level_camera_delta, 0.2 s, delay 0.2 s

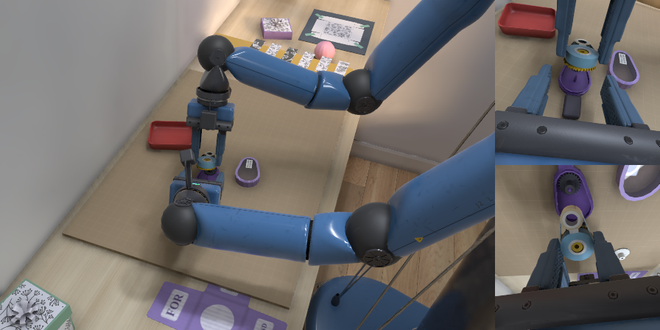R -34 717 758, -4 93 -37, 99 0 -10, 40. L -40 738 716, 10 43 90, 99 0 -11, 64. Base. Camera 1629, 5 69 72, 100 -7 0

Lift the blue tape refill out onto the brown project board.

R500500500500500500496 L503505519500500500494 B500500500
